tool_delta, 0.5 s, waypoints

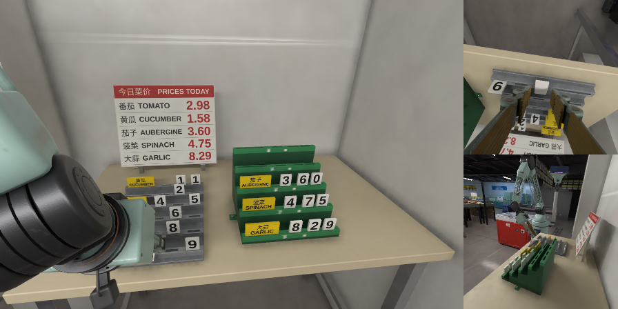R -189 392 370, -8 77 63, -99 1 -13, 46. Base. Camera 456, 1 41 91, 100 -1 0

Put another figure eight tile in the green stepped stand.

R520500522500499500500 B500500500
